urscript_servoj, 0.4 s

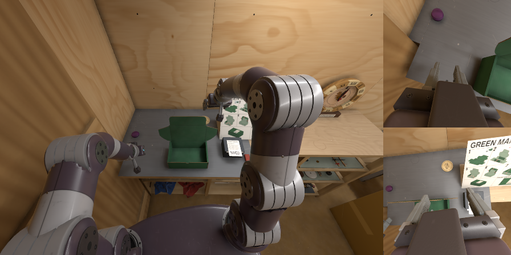R joints 5 15 3 107 0 22 0, 545 -231 1252, 55 -5 -83, -9 -100 0, 92. L joints 0 0 70 83 0 -7 1, 500 188 1036, 56 0 -83, 0 -100 1, 36. Torso joints 846. Base. Camera 18 -12 1720, 66 -13 -74, -19 -98 0
servoj([0.0892, 0.2587, 0.0465, 1.8693, -0.0058, 0.3831, 0.0052]) # right
rq_move(5) # right
servoj([-0.0043, 0.0049, 1.2260, 1.4408, -0.0083, -0.1204, 0.0129]) # left
rq_move(157) # left
set_torso([0.846])
set_base([0.000, 0.000, 0.0000])

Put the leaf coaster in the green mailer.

servoj([0.0834, 0.2592, 0.0461, 1.8682, -0.0149, 0.3844, 0.0171]) # right
servoj([-0.0006, 0.0080, 1.2248, 1.4396, -0.0237, -0.1207, 0.0257]) # left
set_base([0.036, -0.105, 0.1788])
